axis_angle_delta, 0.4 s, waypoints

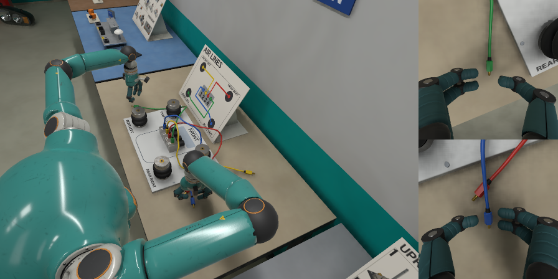R 389 51 806, 4 13 -99, 98 -21 1, 30, tips 0 -24 130, 12 23 131, -12 23 131. L 330 674 841, 0 1 -100, -57 -82 -1, 30, tips 0 24 130, 12 -23 131, -12 -23 131. Base. Camera 162 -477 1668, 33 63 -70, 91 -41 6

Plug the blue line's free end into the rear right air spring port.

right position: -0.1 0.1 -2.1; rotation: 0.98 -0.15 0.15 0.8; gripper: 3.0; thumb: 0.0 0.0 0.0; index: 0.0 0.0 0.0; middle: 0.0 0.0 0.0
left position: 0.0 0.0 0.0; thumb: 0.0 0.1 0.0; index: 0.0 0.0 0.0; middle: 0.0 0.1 0.0
base: 0.0 0.0 0.0
